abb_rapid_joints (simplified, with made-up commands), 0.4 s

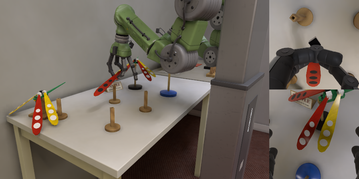R joints 20 -25 20 136 163 129 -163, 405 -189 1019, 53 32 -79, 38 -92 -11, 126, tips 18 -74 147, 18 74 147, -18 74 147, -18 -74 147. L joints -5 -39 45 119 124 145 136, 350 163 969, 21 -6 -98, -97 -13 -20, 47, tips 18 85 142, 18 21 103, -18 -15 147, -18 16 147. Torso joints 784. Base. Camera -295 793 1162, 63 -72 -29, -75 -66 1
T_ROB_R: MoveAbsJ [20.3,-25.4,20.2,135.6,163.2,128.7,-163.1], v10, fine, tool0;
T_ROB_R: g_MoveTo 126.1;
T_ROB_R: Set_thumb [18.4,-73.8,146.7];
T_ROB_R: Set_index [18.4,73.6,146.7];
T_ROB_R: Set_middle [-18.4,73.6,146.7];
T_ROB_R: Set_ring [-18.4,-73.6,146.7];
T_ROB_L: MoveAbsJ [-5.3,-39.5,44.6,118.5,124.5,145.1,135.8], v10, fine, tool0;
T_ROB_L: g_MoveTo 47.2;
T_ROB_L: Set_thumb [18.4,84.6,141.5];
T_ROB_L: Set_index [18.4,21.5,103.0];
T_ROB_L: Set_middle [-18.4,-15.3,146.8];
T_ROB_L: Set_ring [-18.4,15.9,146.7];
Set_torso [783.6];
Set_base [0.0,0.0,0.0];

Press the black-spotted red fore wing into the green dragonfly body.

T_ROB_L: MoveAbsJ [2.7,-28.4,48.6,104.4,119.9,140.4,120.6], v300, fine, tool0;
T_ROB_L: Set_thumb [18.4,84.6,141.6];
T_ROB_L: Set_index [18.4,21.4,102.9];
T_ROB_L: Set_middle [-18.4,-5.8,143.2];
T_ROB_L: Set_ring [-18.4,6.0,143.0];
Set_base [0.0,0.1,0.0];
